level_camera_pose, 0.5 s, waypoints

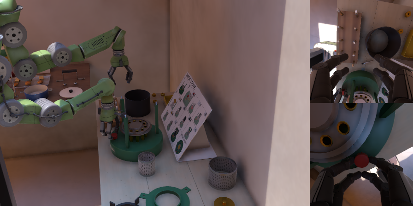R -235 952 1432, 0 100 0, -37 0 -93, 29, tips 18 -21 147, 18 24 147, -18 7 143, -18 -6 143. L -202 813 1736, 0 100 0, 96 0 29, 59, tips 18 37 147, 18 -38 146, -18 -38 146, -18 38 146. Base. Camera 1034, -1 48 88, 100 2 0
R441738608500600500463500407029t500500500i500500500m500500500r500500500 L450703684500600500596500529059t500500500i500500500m500500500r500500500 B500500500

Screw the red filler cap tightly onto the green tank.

R441738605500600500531500405043t500492499i500507499m500517502r500483502 L450703684500600500596500529060i500499500m500499500r500501500
